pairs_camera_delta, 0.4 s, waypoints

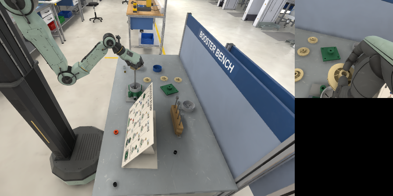R -85 -225 1035, 4 45 89, 98 16 -13, 6, tips 22 37 128, 24 72 131, 8 54 76, -13 52 67. Base. Camera 808, 4 -73 -68

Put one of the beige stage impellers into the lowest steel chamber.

position x=-2 y=+23 z=+20 rotation rx=-1.1 ry=+0.6 rz=-0.3 grip=-6 thumb thumb_x=+1 thumb_y=+10 thumb_z=-4 index index_x=+2 index_y=-10 index_z=-5 middle middle_x=+0 middle_y=+0 middle_z=+0 ring ring_x=+0 ring_y=+0 ring_z=+0
